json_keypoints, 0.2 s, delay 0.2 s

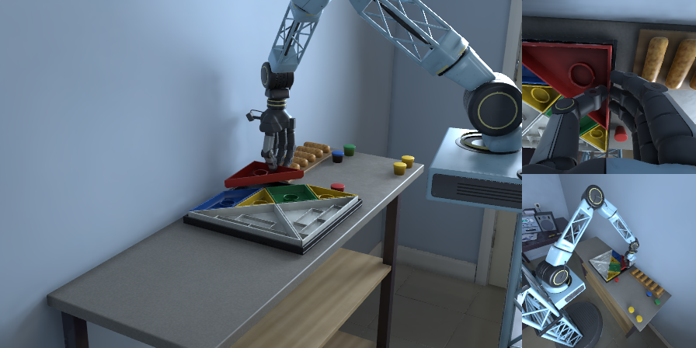R 688 -155 85, 0 4 -100, -17 -99 -4, 0, tips 0 -13 175, 30 8 178, 0 9 178, -30 9 177. Camera -6 1749 805, 34 -87 -35, -93 -36 0
{"arm": {"points": [687.7, -159.6, 205.3, 689.4, -145.4, 85.8, 686.0, -165.1, 85.1], "thumb": [0.0, -12.8, 175.5], "index": [30.3, 8.2, 177.5], "middle": [0.0, 8.6, 178.1], "ring": [-30.3, 9.2, 177.4]}}

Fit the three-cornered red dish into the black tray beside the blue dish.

{"arm": {"points": [685.8, -163.3, 195.7, 688.8, -145.5, 76.6, 685.2, -165.4, 75.3], "thumb": [0.0, 13.2, 161.1], "index": [30.3, -5.1, 171.5], "middle": [0.0, -6.0, 171.5], "ring": [-30.3, -3.2, 172.0]}}
